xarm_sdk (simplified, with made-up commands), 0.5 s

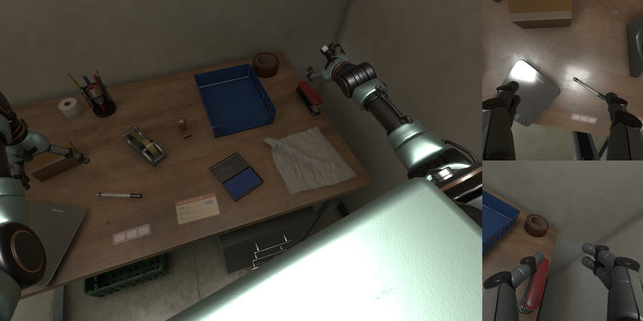R 648 -613 216, 87 -29 -40, -1 -82 57, 58, tips 0 -38 145, 12 37 147, -12 37 147. L 656 237 160, 0 0 -100, 0 -100 0, 126, tips 0 75 145, 12 -74 147, -12 -74 147. Camera 116 -35 746, 48 -26 -84, -47 -88 0
right.set_servo_cartesian([648.0, -612.5, 216.1, 124.8, -45.7, 45.2])
right.set_gripper_position(391)
right.move_thumb(0.0, -37.8, 145.2)
right.move_index(11.5, 37.4, 146.8)
right.move_middle(-11.5, 37.4, 146.8)
left.set_servo_cartesian([656.4, 236.6, 160.4, -179.9, 0.1, 0.0])
left.set_gripper_position(850)
left.move_thumb(0.0, 75.2, 145.4)
left.move_index(11.5, -74.1, 146.5)
left.move_middle(-11.5, -74.1, 146.5)

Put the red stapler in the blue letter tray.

right.set_servo_cartesian([661.4, -637.8, 208.1, 170.9, -44.7, -1.2])
right.set_gripper_position(389)
right.move_thumb(0.0, -38.1, 145.2)
right.move_index(11.5, 36.9, 146.2)
right.move_middle(-11.5, 36.9, 146.2)
left.set_servo_cartesian([656.6, 236.7, 160.2, -179.9, 0.1, 0.0])
